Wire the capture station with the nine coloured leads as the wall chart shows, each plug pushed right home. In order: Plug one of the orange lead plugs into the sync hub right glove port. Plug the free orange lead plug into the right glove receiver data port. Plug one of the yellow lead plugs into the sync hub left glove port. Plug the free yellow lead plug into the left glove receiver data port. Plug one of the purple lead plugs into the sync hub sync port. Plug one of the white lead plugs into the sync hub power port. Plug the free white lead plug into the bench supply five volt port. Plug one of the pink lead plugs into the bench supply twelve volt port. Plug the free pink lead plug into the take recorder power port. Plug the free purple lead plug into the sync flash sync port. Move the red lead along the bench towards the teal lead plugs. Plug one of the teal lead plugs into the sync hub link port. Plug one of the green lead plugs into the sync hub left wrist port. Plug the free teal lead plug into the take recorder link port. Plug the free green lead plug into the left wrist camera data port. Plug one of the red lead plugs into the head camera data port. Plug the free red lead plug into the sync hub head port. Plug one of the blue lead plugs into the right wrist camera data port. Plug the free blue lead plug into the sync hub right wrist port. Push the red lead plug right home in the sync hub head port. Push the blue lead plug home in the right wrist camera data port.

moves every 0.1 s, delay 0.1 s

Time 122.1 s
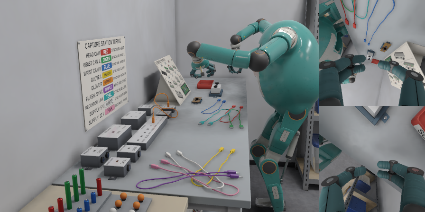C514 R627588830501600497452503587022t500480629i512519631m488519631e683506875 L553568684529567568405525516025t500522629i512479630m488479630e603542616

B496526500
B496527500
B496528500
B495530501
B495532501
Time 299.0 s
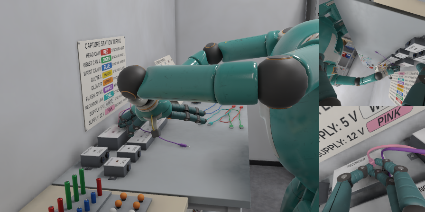C514 R452600588424561524548527584000t500495642i512513647m488495642e551531613 L497568465529567568405525517126t500601626i512398629m488398628e546525393

R500499499t500488503i500503499m500521504
R502498499t500486503i500504499m500520504
R504497498t500487503e501494502
R509496497t500495501i500501500m500513503e502492505
R514494496500500500500m500511502e505492508
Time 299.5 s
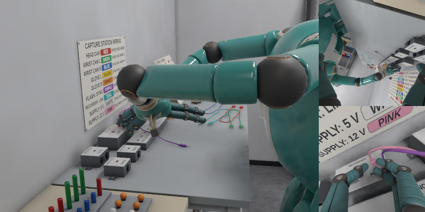C514 R454598587425561523548527583018t500481645i512518646m488513645e552529614 L497567465529567568405525517126t500601626i512398629m488398628e546525393

R519489495t500501500m500508502
R522484493i500499500m500501500
R527483492499500498500m500497500
R531480493498501496500m500496499
R536477496496502491500
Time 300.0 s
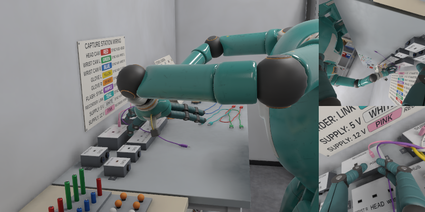C514 R468589584426564523549527583020t500481646i512518647m488519647e556522622 L497567465529567568405525517126t500601626i512398629m488398628e546525393

R540475499494502487500e515468517
R543474502492503483500
R545475504491503480500
R543475504491503480500
R539478504491503482500
